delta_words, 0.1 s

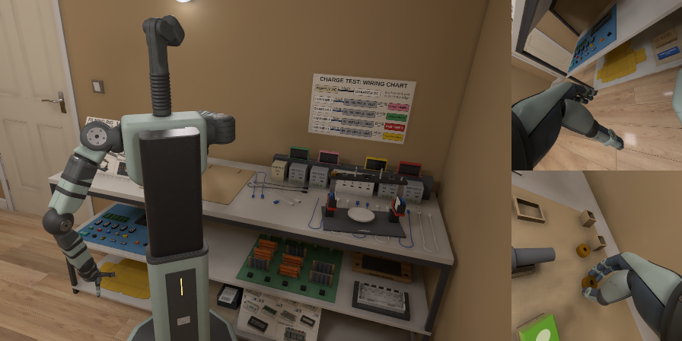R -289 819 1888, -1 100 1, -20 -1 98, 20, tips 12 23 104, 20 56 106, 4 56 105, -9 34 51. L -631 1092 1211, 1 100 2, 34 1 -94, 81, tips 13 10 103, 18 -89 104, 3 -90 105, -11 -90 102. Base. Camera 1620, 1 40 92, 100 -3 0

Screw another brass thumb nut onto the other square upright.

R right 1 up 2 close 15t502520493i498489497m500491497r500501498 L right 0 tipaway 0t500500500 B500500500
